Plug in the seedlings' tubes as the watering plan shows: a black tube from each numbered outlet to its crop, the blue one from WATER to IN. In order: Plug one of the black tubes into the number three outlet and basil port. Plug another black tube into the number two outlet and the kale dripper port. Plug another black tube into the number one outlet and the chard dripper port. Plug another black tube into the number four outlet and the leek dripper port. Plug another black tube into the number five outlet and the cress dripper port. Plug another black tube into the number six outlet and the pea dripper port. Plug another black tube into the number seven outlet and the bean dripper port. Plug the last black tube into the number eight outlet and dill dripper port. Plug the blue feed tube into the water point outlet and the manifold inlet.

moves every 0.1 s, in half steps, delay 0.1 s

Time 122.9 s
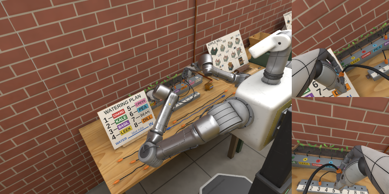C537 R546693538460590484468502595002t518538622i519563624m507549568r489547560e648698523 L491698491505598519556513419002t517463622i519438623m507451567r489453560e483696385

R418488473t500515494i503484491e421478498 L458468473510494483500t501489495i501507497
R416488475t500517494i503482490e422478494 L458468473510494483500t502488495i502508497
R422490477500500503500t500519492i504481488 L460472473509494484500t501489495i501507497
R431494478499500504500t501521492i504479487 L464474475508494486500t502487495i502510496r500500501
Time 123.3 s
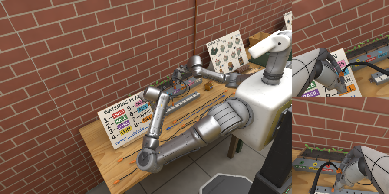C537 R527691533460590484468502595001t518539621i522563624m507549568r489547560e631693522 L482692485517595527561511422002t517463622i519437624m507451567r489453559e481694376

R442498484t501520492 L468478479507494488500t502489496i501508497
R451500488499500504500t501521491 L473480482506496489500
R460502490499500504500t501521491 L478484483504496491500
R466502492499500504500t501521491 L482486487506496492500
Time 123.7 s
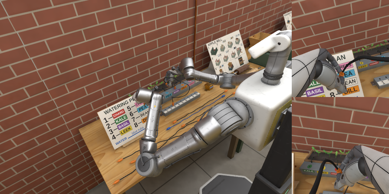C537 R516692530459590483468503595002t518538622i519563624m507549568r489547560e623692519 L476688482523592531565509424003t517463622i519437624m507451567r489453560e481693372

R476502495499500504500t501521491 L487490490505498494500
R484500495t500515494i504483491 L490492493
R491500498t499509497i502489494m500500499r500500499 L496494495501500498500
Rt499508498i499490495
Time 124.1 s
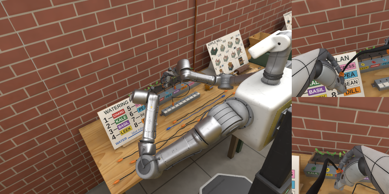C537 R510692529457589483468503595001t518539621i527562624m507549567r489547560e619691517 L473687480527590534566509425003t517463622i519437624m507451567r489453560e481693369

Rt499508498i494491495
Rt500509497
Rt500509497m500500501r500500501
Rt500509497
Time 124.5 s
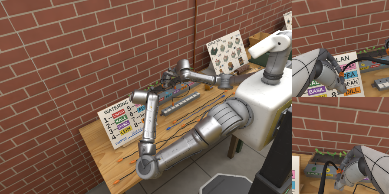C537 R510692529457589483468503595002t518538622i519563624m507549567r489547560e619691517 L473687480527590534566509425003t517463622i519437624m507451567r489453560e481693369

Rt500509497
R506498499t500509497 L504498501
Rt500509497 L507496500
R504498501t500509497
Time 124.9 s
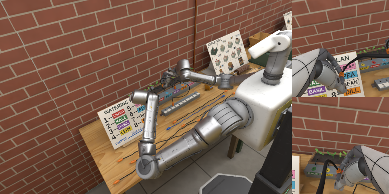C537 R511692529457589483468503595002t518538622i519563624m507549568r489547560e619691517 L473687480527590534566509425003t517463622i519437624m507451567r489453560e481693369

Rt500509497
Rt500509497 L503498500
Rt500509497
R500498497t500509497 L501496498
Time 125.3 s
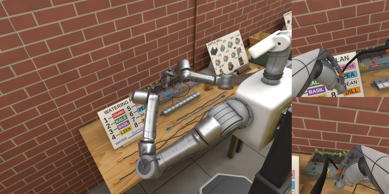C537 R511692529457589483468503595002t518538622i519563624m507549568r489547560e619691517 L474687480527590534566509425003t517463622i519437624m507451567r489453560e481693369

R494502498499500502500t500509497 L496494495501498498500
R487504498t500509497 L492492491502498494500
R478506496499500504500t500509497e489488502 L487490490503498492500
R469508494498500506500t500509497e493478510 L482488487505498494500
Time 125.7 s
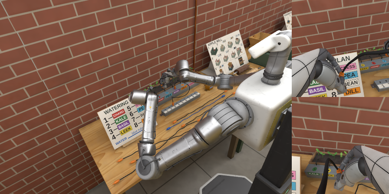C537 R508693529456588482468503595002t518538622i519563624m507549568r489547560e618691516 L472686479529589535567508426003t517463622i519437624m507451567r489453560e481693368

R464514498497502508500t500510496i502489494e488482506 L479486484506496492500
R457520498497502510500t500513495i502487493e484486501 L473482482506496489500
R450524497497500510500t501515494i503485491e483484500 L468480479507496488500
R446532499495500514500t501517493i504483490e478494489 L464478475508494486500
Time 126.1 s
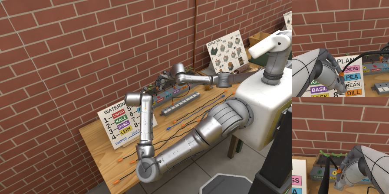C537 R497698528451585480468503595002t518538622i519563624m507549568r489547560e614686518 L465682475535584541569505428003t517463622i519437624m507451567r489453560e482692365

R439544502494500518500t501519492i504481488e475512474 L460476473509494484500
R436552505493500520500t502521491i505479487 L460474473509494484500
R436554505493500520500t502521491 L462476474508494486500
R441554506494502521500t501521491 L467478478507496488500
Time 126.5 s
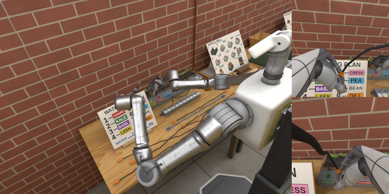C537 R482709529441577476467505594002t518538622i519563624m507549568r489547560e608689511 L457677470543577548573502432003t517463622i519437624m507451567r489453560e482691361

R446552505496502519500t501521491 L470480480507496488500
R453548502495502516500t501521491 L472482481507496488500
R460544500496500515500t501521491e465498466 L476482482506496489500
R467538500496500512500t501521491e470488477 L479484484504496491500
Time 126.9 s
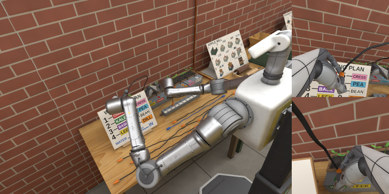C537 R470719530433569473467504594002t518538622i519563624m507549568r489547560e601691503 L450674466548570552575498434003t517463622i519437624m507451567r489453560e482690360

R474532501497502510500t501521491e472484484 L482486487505496494500
R483524500t501521491e475484486 L486488489504498495500
R490518500499502504500t501521491e480488487 L490490490504498495500
R494510498t501521491e483490490 L493492492502498497500
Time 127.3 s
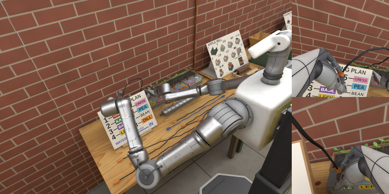C537 R466725530430566472467504594002t518538622i519563624m507549568r489547560e597688501 L446671464550567555576496435003t517463622i519437624m507451567r489453560e481689359

R498506499t501516494i504483491r500500499e488490493 L495494494502498497500
R501502498t500510496i502489494m500500499 L498494496
Rt500509497i502490495 L501496498
Rt500509497
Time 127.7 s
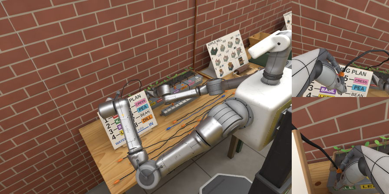C537 R464726530429565472467504594002t518538622i519563624m507549567r489547560e596687501 L445671463551565557577496436003t517463622i519437624m507451567r489453560e481689359

Rt500509497
Rt500509497m500500501
R504498498t500509497r500500501
R503500500497500500500t500509497e491490498
R503504500496502499500t500509497e488486499
R503504502496504499500t500509497e488486496
